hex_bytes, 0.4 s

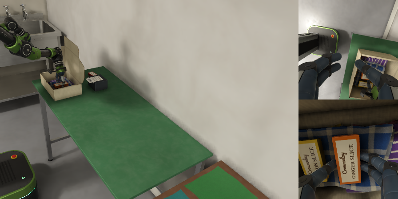R -582 1025 1813, 0 100 0, -59 0 80, 40, tips 0 -28 145, 12 28 146, -12 28 146. L -834 818 1866, 0 100 -1, 75 1 66, 27, tips 0 22 145, 12 -22 146, -12 -22 147. Base. Camera 1071, 4 52 85, 100 -9 0

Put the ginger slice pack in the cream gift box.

8017FA873800800800CD68007FD80E8007E6807800800800800800800800800800C8D800800800800800800800800800800800800
